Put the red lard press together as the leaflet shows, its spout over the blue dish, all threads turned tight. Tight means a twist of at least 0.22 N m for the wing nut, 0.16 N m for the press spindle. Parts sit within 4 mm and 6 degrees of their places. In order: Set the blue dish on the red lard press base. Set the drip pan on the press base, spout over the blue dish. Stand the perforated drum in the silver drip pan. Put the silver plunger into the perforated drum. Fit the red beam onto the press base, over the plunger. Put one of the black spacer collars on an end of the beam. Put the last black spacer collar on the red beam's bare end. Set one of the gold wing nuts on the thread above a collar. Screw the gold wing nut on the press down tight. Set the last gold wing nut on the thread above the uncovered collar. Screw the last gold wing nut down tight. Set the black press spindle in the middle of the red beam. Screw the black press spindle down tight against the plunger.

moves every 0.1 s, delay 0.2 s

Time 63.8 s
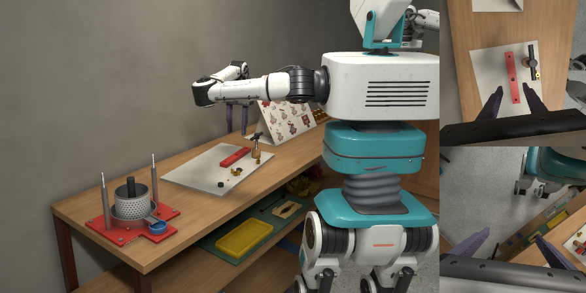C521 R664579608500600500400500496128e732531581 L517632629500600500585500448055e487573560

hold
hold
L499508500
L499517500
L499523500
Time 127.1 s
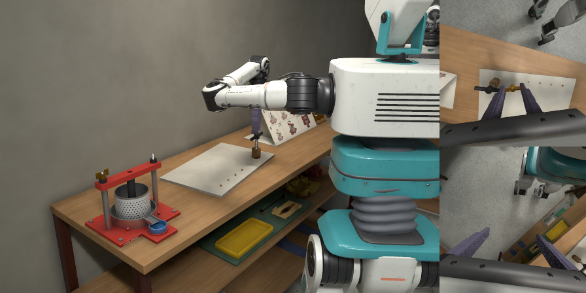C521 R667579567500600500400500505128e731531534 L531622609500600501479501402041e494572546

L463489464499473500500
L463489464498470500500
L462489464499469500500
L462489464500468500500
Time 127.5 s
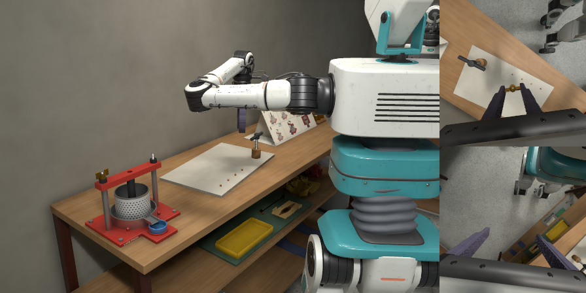C521 R666579567500600500400500505128e731531534 L515617593500600501520501402041e482568528

L463489464499466500500
L463489464499465500500
L463489464500465500500
L463489464500465500500
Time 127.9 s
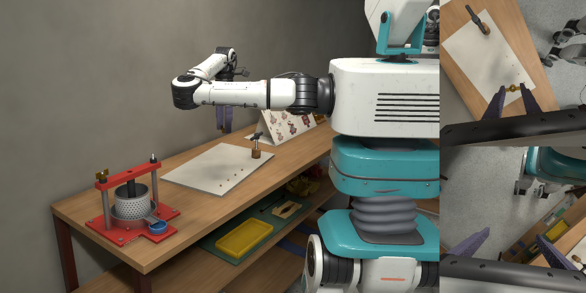C521 R666579567500600500400500505128e731531534 L498612577500600500566500425041e476559507

L463489464499465500500
L462489464499465500500e505484459
L462489464500466500500e507488462
L462488464500468500500
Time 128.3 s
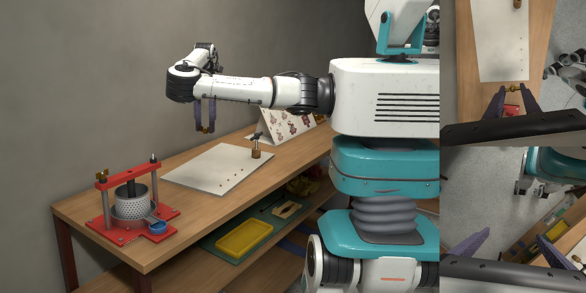C521 R667579567500600500400500505128e731531534 L482607561500600500595500470041e476550486

L462488464500469500500
L463489464499470500500
L463489464499472500500
L464490465499476501500
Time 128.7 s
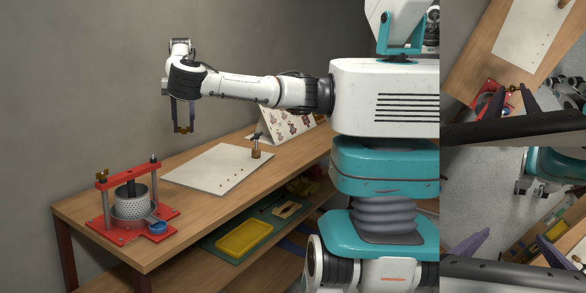C521 R666579566500600500400500505128e731531534 L465602545501600501598499519041e481545472

L465492467500479501500
L471498472500483501500
L478506479499488500500e504502491
L486510488499493500500
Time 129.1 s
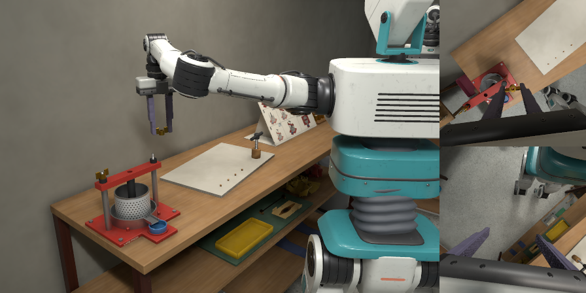C521 R666579566500600500400500505128e731531534 L450599530500600501587499550041e485541464

L493510494500496501500
L498505498500498501500
hold
hold
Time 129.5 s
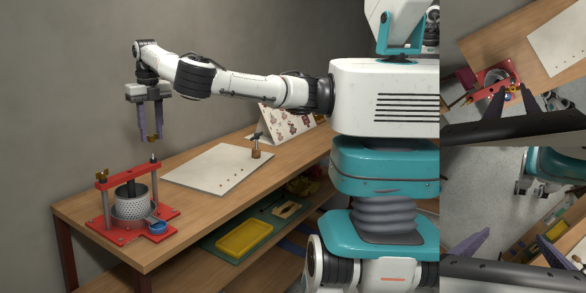C521 R666579566500600500400500505128e731531534 L446602526500600500583500556041e485542462

hold
hold
L500500500
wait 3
L500508500
L500515500
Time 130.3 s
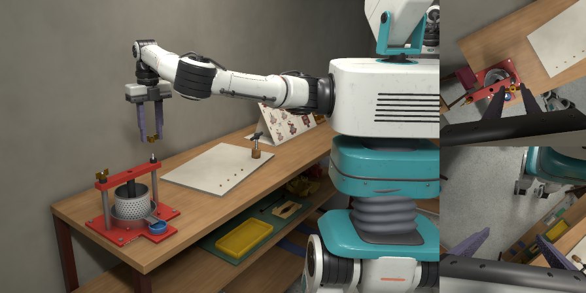C521 R666579567500600500400500505128e731531534 L446602527500600500583500556041e485542463

L500517501
L500515501
L500512500
L500509500
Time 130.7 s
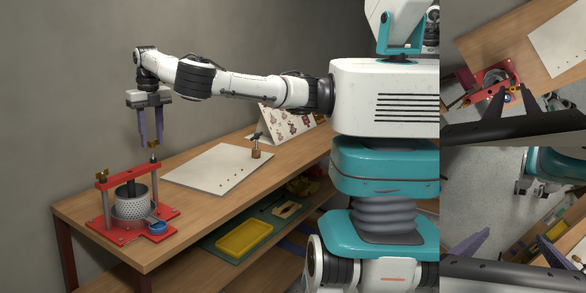C521 R666579567500600500400500505128e731531534 L446609527500600500583500556041e485543462

L500508500
L500506500
L500504500
hold
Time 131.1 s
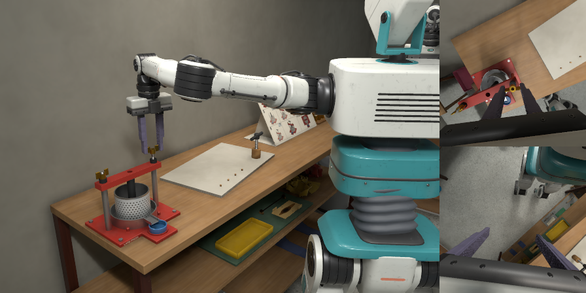C521 R666579567500600500400500505128e731531534 L446613527500600500583500556041e485544462

hold
hold
L500505500
L500509500
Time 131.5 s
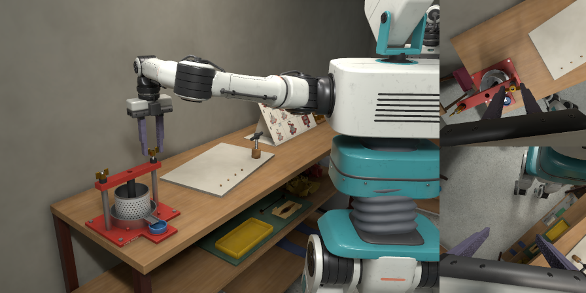C521 R666579567500600500400500505128e731531534 L446614527500600500583500556041e485544462

L500507500
L500503500501504500500
L500502500500523500500e499507499
L500502500500543500500
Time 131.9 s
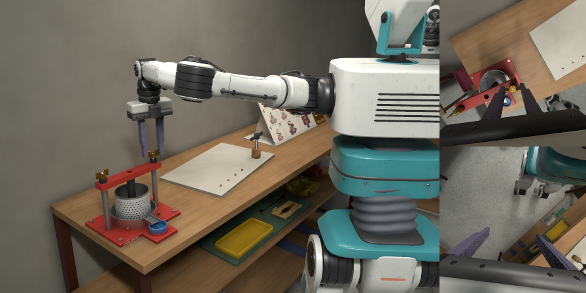C521 R667579566500600500400500505128e731531534 L446616527500600500584500555041e485544462

L500502500500552500500
L500502500500550500513
L500502500500532500500
Le499504500
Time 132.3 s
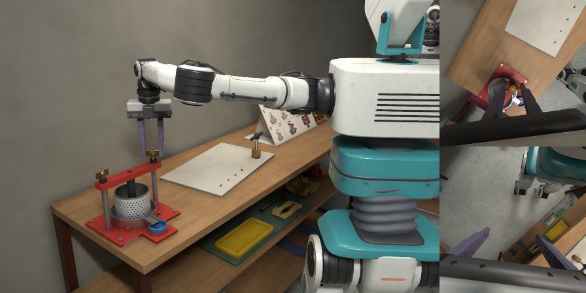C521 R667579566500600500400500505128e731531534 L446616527500600500599500488041e485546462

hold
hold
hold
L500499498
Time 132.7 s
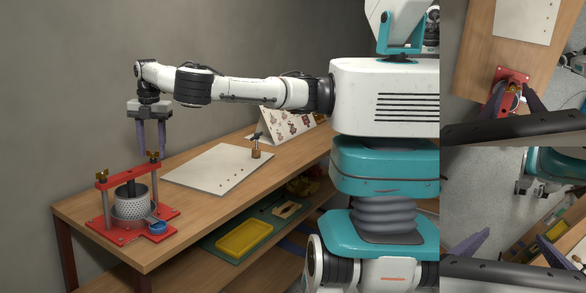C521 R666579567500600500400500505128e731531534 L446616527500600500598500478054e484547462

L497499490
L490498483
L473498490
L460500504500501500500
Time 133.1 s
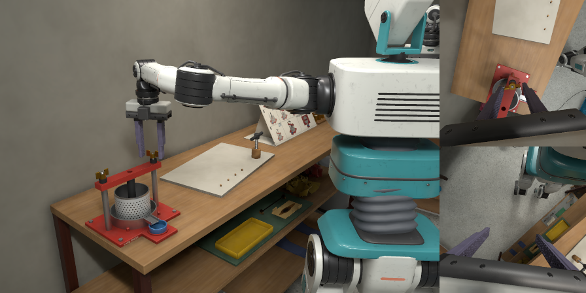C521 R667579567500600500400500505128e731531534 L444616523500600500598500478054e486547460

L472501518500502500500
L492501527499503500500e489507525
L506500529500503501500
L513499529501503501500
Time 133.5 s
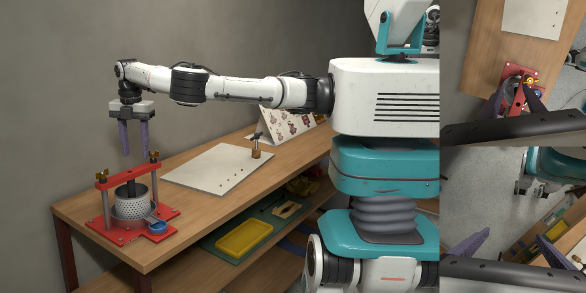C521 R666579567500600500400500505128e731531534 L433616528501600500597499476054e480548470

L523500514500503500500
L529500497500503500500
L520500482500503500500
L505500474500503500500
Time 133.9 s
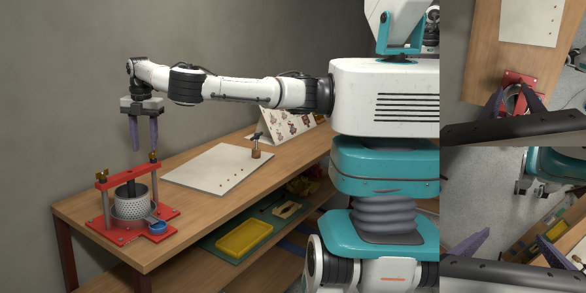C521 R666579567500600500400500505128e731531534 L442616534500600500596500471053e481548470

L493500472500503499500e508501482
L485501475500503499500
L476501490500503500500
L472500507499503500500
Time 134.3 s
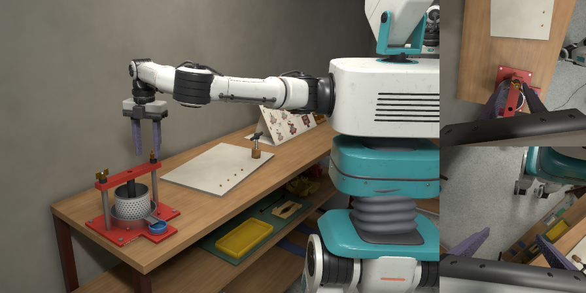C521 R667579566500600500400500505128e731531534 L441616524500600501594500466054e484547462

L482500521499503500500
L498501528500503501500
L510500529501503501500
L516500526501503500500
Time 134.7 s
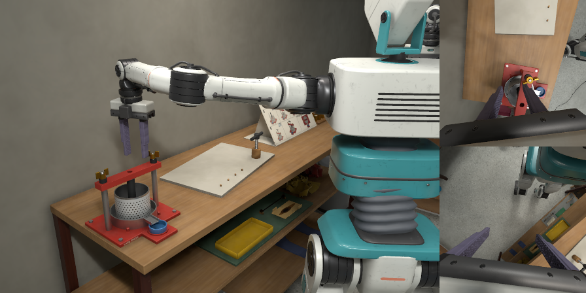C521 R666579567500600500400500505128e731531534 L434616530500600499593499462054e480548471

L525501511500502500500e502502494
L529501492500502500500e508499478
L517500479501503500500e510497475
L501500474500503499500e509497480
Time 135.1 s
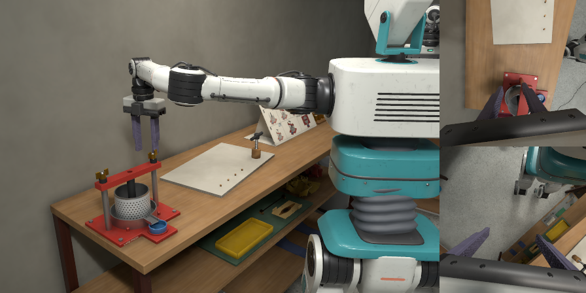C521 R666579567500600500400500505128e731531534 L443616535500600500591500458053e481549470

L489500474500503499500e506499487
L482500477500503500500
L475500493500503500500
L473500511499503500500
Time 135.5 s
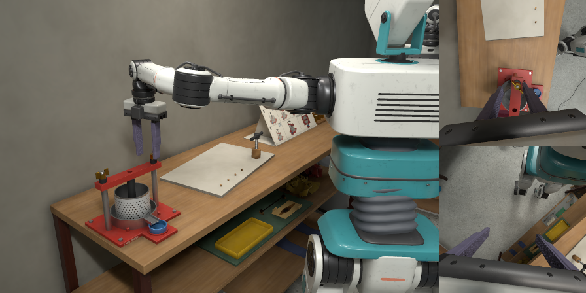C521 R666579567500600500400500505128e731531534 L440616525500600501589500454054e484548463

L485501524499503500500
L502501528500503501500
L514500527500503501500
L520499523501503500500
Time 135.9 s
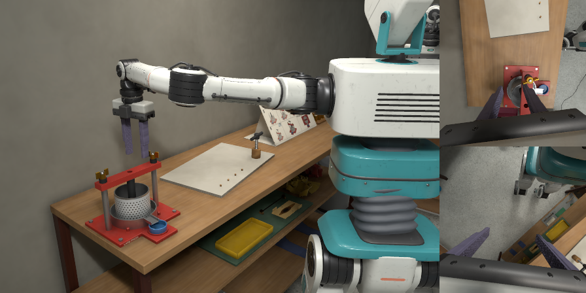C521 R666579567500600500400500505128e731531534 L434617532500600500586499450054e480549472

L526500507501503500500e503501490
L527500488500503500500e509498476
L514500477500503500500e510496476
L497500474500502499500e508498482
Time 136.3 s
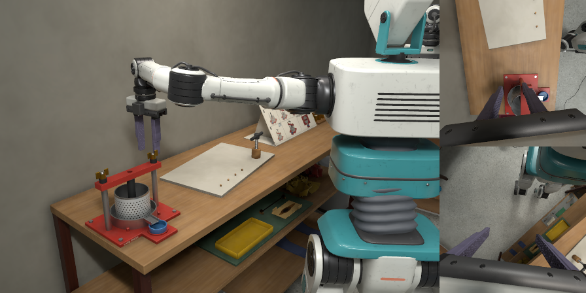C521 R666579567500600500400500505128e731531534 L444616536500600500584501445053e481549469

L485500475500503499500e505499489
L479501480500503500500e502502495
L475501497500503500500
L475500515499503500500
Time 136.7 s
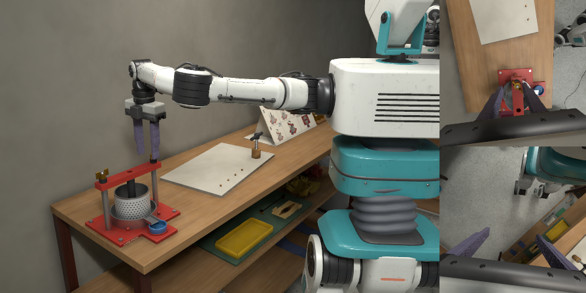C521 R666579566500600500400500505128e731531534 L440616525500600501581500442054e483548464

L489500525499503500500
L506501528500503501500
L517500525501503501500
L523500521501503501500
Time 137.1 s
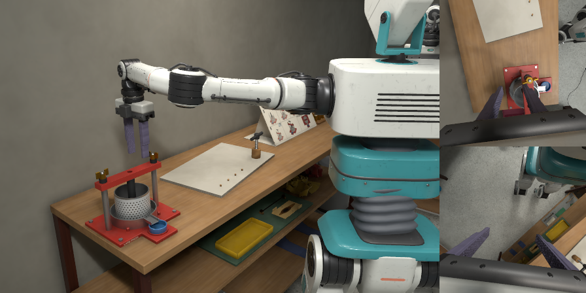C521 R666579567500600500400500505128e731531534 L435617533501600499578499438054e479550473

L527500504500503500500
L525500485500503500500
L511500475501503499500e510498475
L494500474500503499500e507502483
